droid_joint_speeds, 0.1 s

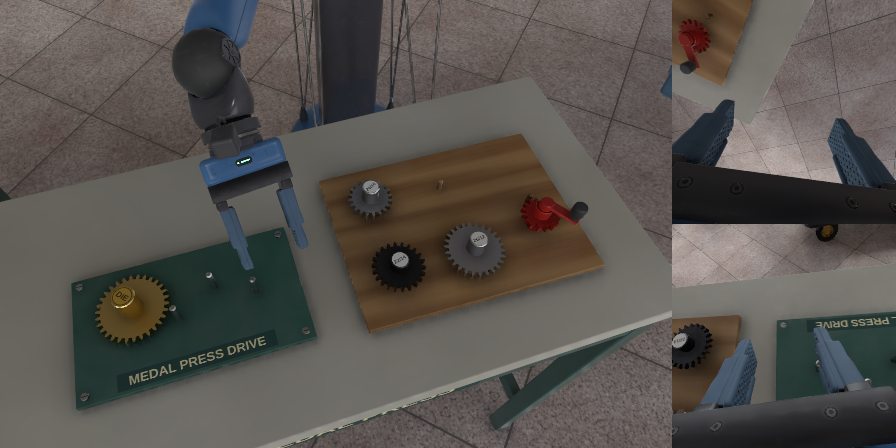R joints 24 4 85 30 -47 139, 599 -361 104, 77 6 -64, 8 -100 0, 58. L joints -4 26 89 0 -107 19, 606 179 216, 14 -1 -99, -25 97 -5, 94. Torso joints 832. Camera 908 -384 637, -50 17 -85, 33 94 -1

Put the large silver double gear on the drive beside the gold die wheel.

[-0.43, -0.02, 0.01, 0.06, -0.01, 0.00, 0.38, 0.00, 0.00, 0.00, 0.00, 0.00, 0.00, 0.00, 0.000]
